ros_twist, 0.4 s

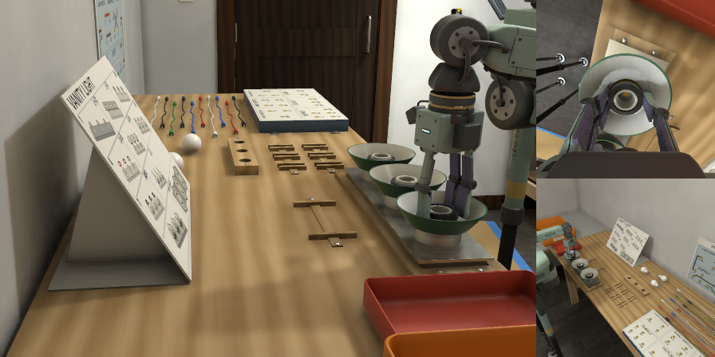R 556 272 930, 0 0 -100, 98 21 0, 52. Base. Camera 1029 1040 1253, -24 -92 -31, -97 25 1

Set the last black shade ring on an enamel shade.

twist: {linear: {x: 0.000, y: 0.000, z: -0.001}, angular: {x: 0.00, y: 0.00, z: -2.26}}
gripper: {position: 0.046}
cmd_vel: {linear: {x: 0.000, y: 0.000}, angular: {z: 0.000}}
